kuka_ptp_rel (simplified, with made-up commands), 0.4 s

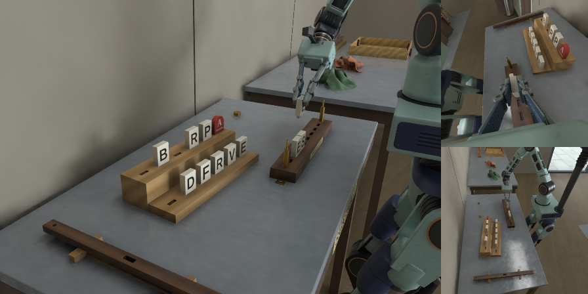R joints 59 38 19 117 27 63 30, 346 -81 974, 1 75 -66, 100 -2 0, 15. Torso joints 412. Base. Camera 84 958 1292, 40 -82 -41, -89 -45 1

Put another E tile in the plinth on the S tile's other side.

PTP_REL {A1 0.58, A2 7.59, A3 -2.71, A4 -1.92, A5 -2.29, A6 -4.05, A7 -4.55}
GRIP(0.1)
